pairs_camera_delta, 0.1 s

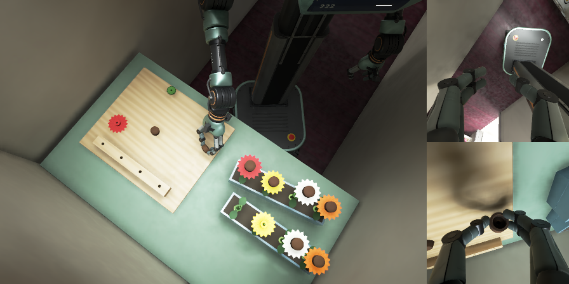R -23 17 1154, -22 68 70, 71 60 -37, 24, tips 0 -22 145, 12 16 146, -12 23 147. L 598 -271 1271, 2 26 97, -100 4 1, 39, tips 0 29 145, 12 -28 147, -12 -28 147. Base. Camera 1168, 1 -25 -97

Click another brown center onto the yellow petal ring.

R: position x=-8 y=-5 z=+6 rotation rx=-5.0 ry=-7.2 rz=-3.8 grip=-15 thumb thumb_x=+0 thumb_y=+5 thumb_z=-1 index index_x=+0 index_y=+0 index_z=+0 middle middle_x=+0 middle_y=-7 middle_z=-2 | L: position x=+0 y=+0 z=+0 grip=+1 thumb thumb_x=+0 thumb_y=+1 thumb_z=+1 index index_x=+0 index_y=+0 index_z=+0 middle middle_x=+0 middle_y=+0 middle_z=+0 | base forward=+0 left=+0 turn_left=+0.0
